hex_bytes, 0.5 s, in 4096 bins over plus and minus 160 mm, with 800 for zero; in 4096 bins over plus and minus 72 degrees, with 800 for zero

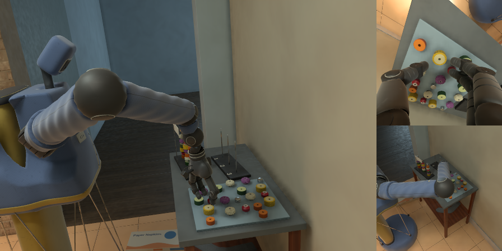R 12 646 1079, 11 99 7, -55 1 83, 49, tips 0 -37 176, 15 35 178, -15 35 178. Base. Camera 736, -3 31 95, 100 9 0

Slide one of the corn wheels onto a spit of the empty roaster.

82C7DAA398007F87F2C0A80085E7FE8007957FF8007957FF800800800
